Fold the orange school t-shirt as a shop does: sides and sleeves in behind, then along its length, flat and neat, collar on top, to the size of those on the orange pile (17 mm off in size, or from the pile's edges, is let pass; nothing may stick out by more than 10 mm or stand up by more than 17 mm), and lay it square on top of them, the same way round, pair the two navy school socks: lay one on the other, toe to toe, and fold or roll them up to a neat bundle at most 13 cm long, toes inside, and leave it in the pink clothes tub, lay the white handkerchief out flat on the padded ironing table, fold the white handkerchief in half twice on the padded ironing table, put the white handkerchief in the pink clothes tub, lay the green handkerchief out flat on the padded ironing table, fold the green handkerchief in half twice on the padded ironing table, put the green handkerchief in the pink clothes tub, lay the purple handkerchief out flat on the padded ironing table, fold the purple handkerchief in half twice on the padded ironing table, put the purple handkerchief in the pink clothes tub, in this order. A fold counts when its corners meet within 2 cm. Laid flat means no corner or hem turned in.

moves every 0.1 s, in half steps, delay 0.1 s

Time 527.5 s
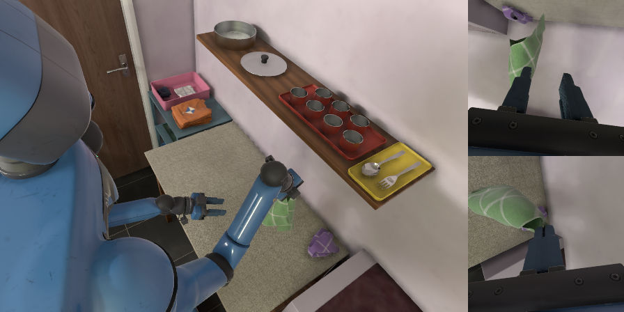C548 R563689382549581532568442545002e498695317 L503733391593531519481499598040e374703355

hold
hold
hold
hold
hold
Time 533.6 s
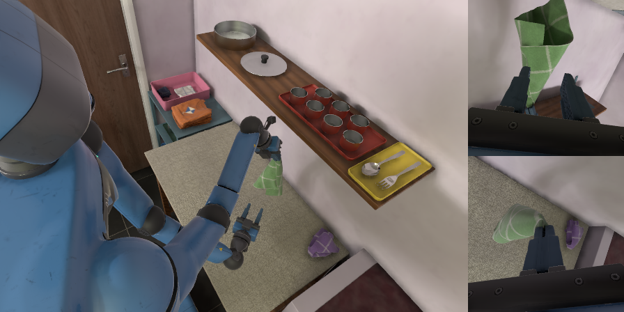C548 R553692424555581518581453465002e494674344 L536737394539503592408500539043e441704359

hold
hold
hold
hold
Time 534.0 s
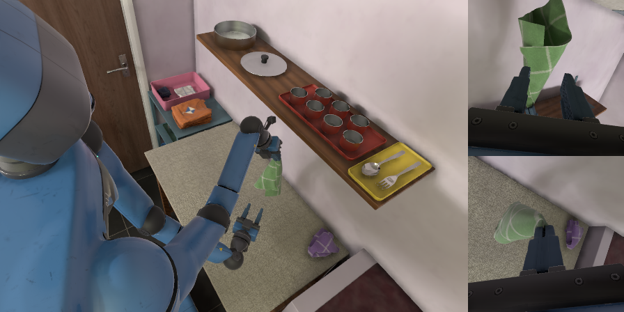C548 R553692424555581518581453465002e494674344 L536737394539503592408500539043e441704359

hold
hold
hold
hold
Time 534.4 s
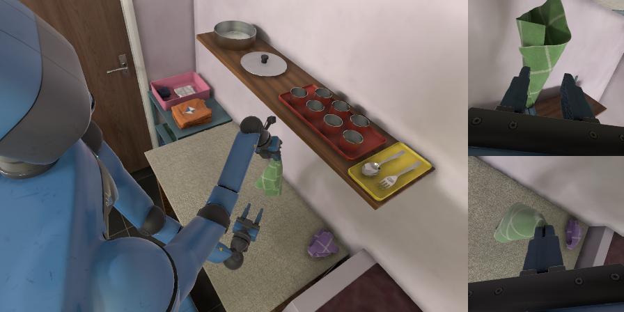C548 R553692424555581518581453465002e494674344 L536737394539503592408500539043e441704359

hold
hold
hold
hold
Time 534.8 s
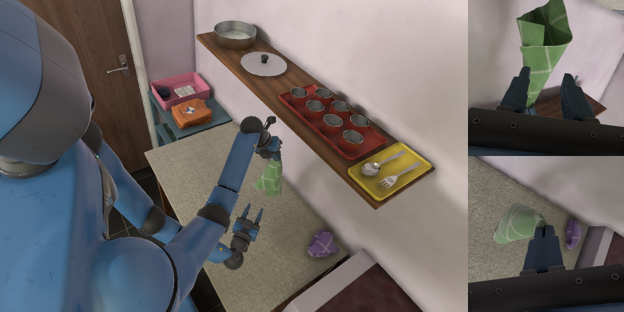C548 R553692424555581518581453465002e494674344 L536737394539503592408500539043e441704359

hold
hold
hold
hold
hold
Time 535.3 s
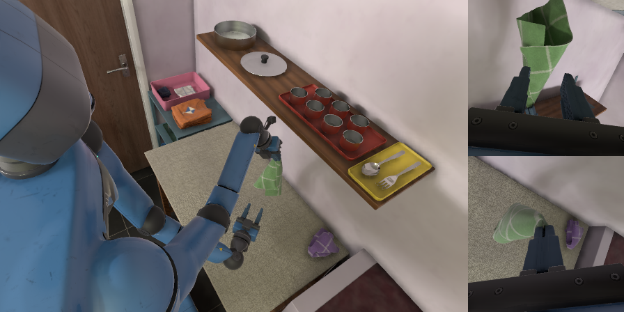C548 R553692424555581518581453465002e494674344 L536737394539503592408500539043e441704359

hold
hold
hold
hold
R478500507493498504500 L492500508500492500503
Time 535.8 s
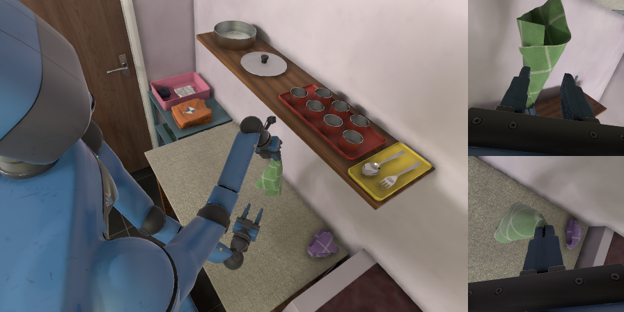C548 R553692424555581518581453465002e494674344 L536737394539503592408500539043e441704359

R455502515487494509500 L485500517500484500500
R447502522485492511500 L482498522500480500500
R449502522484492513500 L482500522500480500500
R449500522486492513500 L482500520500480500500
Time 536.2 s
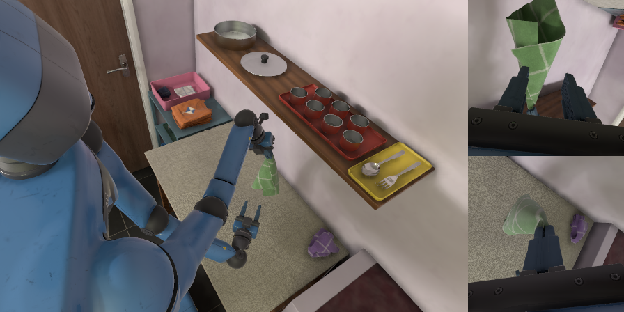C548 R544692428549586513585456473002e492670348 L533736398528503596404500528046e444703359

R450502518486492513500 L483498518500480500500
R448502518484492513500 L483498518500482500500
R448502518484492513500 L483500518500482500504
R449500522487492511500 L483500518500480500500
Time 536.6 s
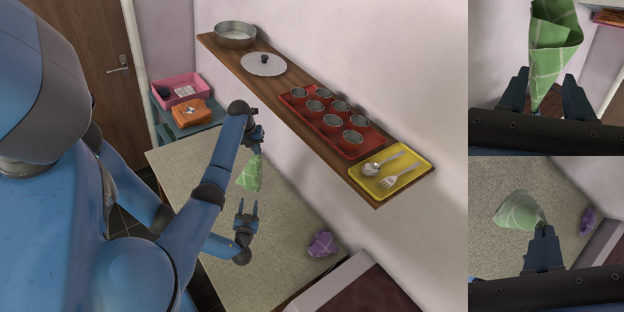C548 R533693432540592505591461483002e489662354 L529737403514503599401500514046e449700359

R454500519487492511500 L483498518500482500500
R470500511 L491498512500490500500
L497500503500496500500
hold
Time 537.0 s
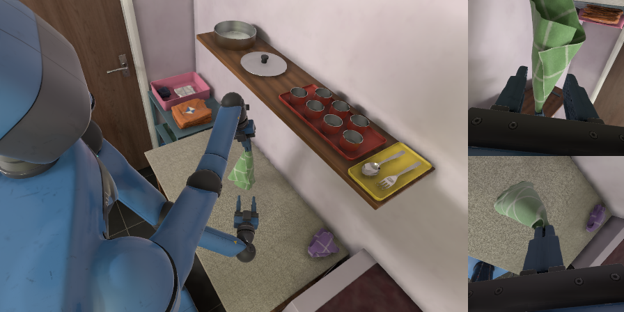C548 R525693435534594500593466490002e487653359 L526737406503503600400500503050e454698359

hold
hold
hold
hold
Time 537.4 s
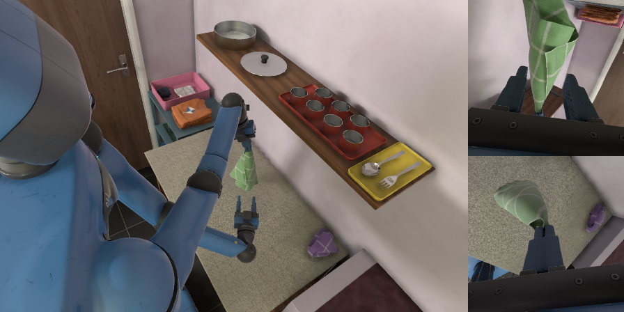C548 R525693435534594500593466490002e487653359 L526737406503503600400500503050e455698359

hold
hold
hold
hold
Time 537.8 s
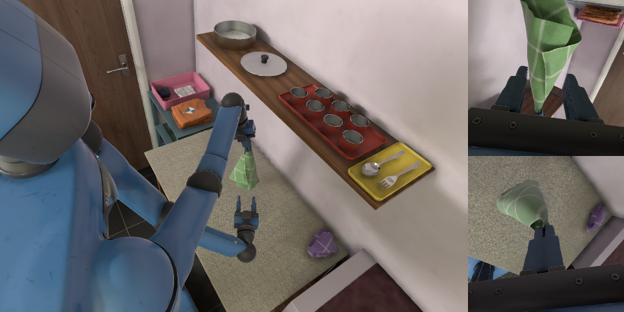C548 R525693435534594500593466490002e487653359 L526737406503503600400500503050e455698359

hold
hold
hold
hold
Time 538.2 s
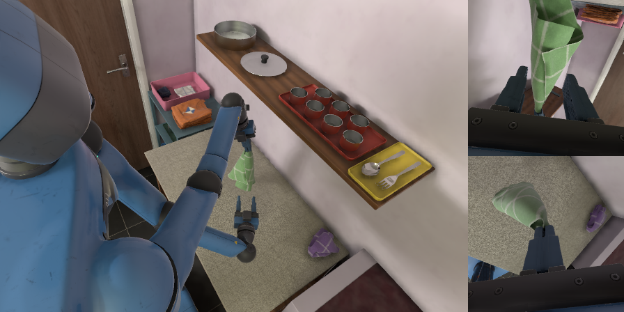C548 R525693435534594500593466490002e487653359 L526737406503503600400500503050e455698359

hold
hold
hold
hold
